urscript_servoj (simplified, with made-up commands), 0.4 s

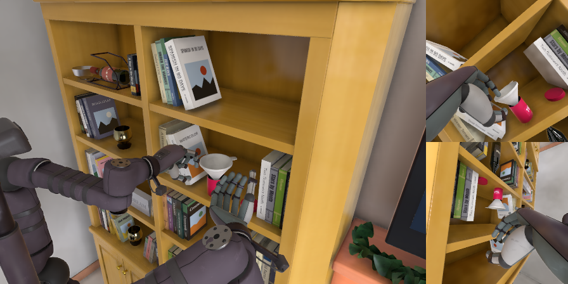R joints 10 -40 -6 104 57 64 141, 379 -313 1572, 81 24 54, 24 70 -67, 32, tips 15 18 140, 21 66 141, 4 65 140, -13 66 136, -27 69 121. L joints -39 0 28 116 -90 65 93, 443 -80 1470, 69 -3 -72, -72 5 -69, 15, tips 15 -20 139, 15 -64 140, 7 -35 80, -9 -32 70, -22 -32 62. Torso joints 580. Camera -112 -594 1934, 71 55 -43, 62 -79 1
right: servoj([0.1826, -0.7035, -0.1000, 1.8072, 1.0001, 1.1090, 2.4650])
right: rq_move(183)
right: set_thumb([0.015, 0.018, 0.140])
right: set_index([0.021, 0.066, 0.141])
right: set_middle([0.004, 0.065, 0.140])
right: set_ring([-0.013, 0.066, 0.136])
right: set_little([-0.027, 0.069, 0.121])
left: servoj([-0.6841, -0.0079, 0.4905, 2.0283, -1.5770, 1.1416, 1.6181])
left: rq_move(221)
left: set_thumb([0.015, -0.020, 0.139])
left: set_index([0.015, -0.064, 0.140])
left: set_middle([0.007, -0.035, 0.080])
left: set_ring([-0.009, -0.032, 0.070])
left: set_little([-0.022, -0.032, 0.062])
set_torso([0.580])

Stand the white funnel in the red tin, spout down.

right: set_little([-0.027, 0.068, 0.121])
left: servoj([-0.7650, -0.1063, 0.5791, 2.0984, -1.4497, 1.2715, 1.6036])
left: rq_move(222)
left: set_thumb([0.015, -0.019, 0.139])
